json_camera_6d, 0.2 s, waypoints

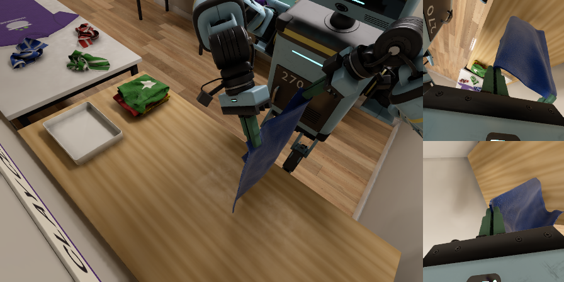R 98 0 522, 30 90 32, -56 -10 82, 3. L 254 -127 590, -43 26 87, -42 79 -44, 3. Base. Camera 844, 10 -62 -78
{"right": {"position": [0.098, 0.000, 0.522], "rotation": [-0.771, 0.428, -0.472, -0.561, -0.103, 0.821], "gripper": 0.003}, "left": {"position": [0.254, -0.127, 0.590], "rotation": [0.798, 0.556, 0.231, -0.422, 0.791, -0.444], "gripper": 0.003}, "base": [0.000, 0.000, 0.000]}

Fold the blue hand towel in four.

{"right": {"position": [0.098, -0.017, 0.510], "rotation": [-0.719, 0.396, -0.571, -0.647, -0.084, 0.757], "gripper": 0.001}, "left": {"position": [0.259, -0.137, 0.605], "rotation": [0.769, 0.612, 0.186, -0.482, 0.745, -0.461], "gripper": 0.005}, "base": [0.000, 0.000, 0.000]}
